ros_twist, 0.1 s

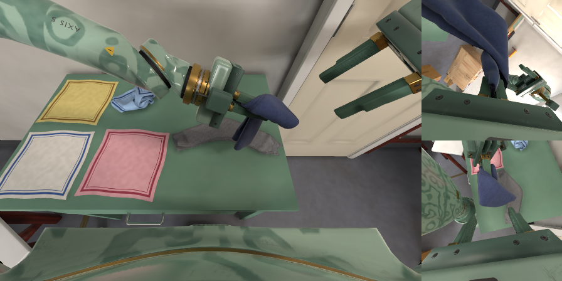R 354 -205 1117, 3 56 -83, 100 -5 0, 70. L 357 -102 1063, -16 -94 -31, 41 -35 84, 6. Base. Head 0 60. Camera 155 0 1302, 50 0 -87, 0 -100 0

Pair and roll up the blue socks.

right_twist: {linear: {x: 0.000, y: 0.000, z: 0.000}, angular: {x: 0.00, y: 0.00, z: 0.00}}
right_gripper: {position: 0.070}
left_twist: {linear: {x: 0.002, y: -0.002, z: -0.001}, angular: {x: -0.08, y: -0.60, z: -0.15}}
left_gripper: {position: 0.000}
cmd_vel: {linear: {x: 0.000, y: 0.000}, angular: {z: 0.00}}
head: {pan: 0.00, tilt: 0.00}
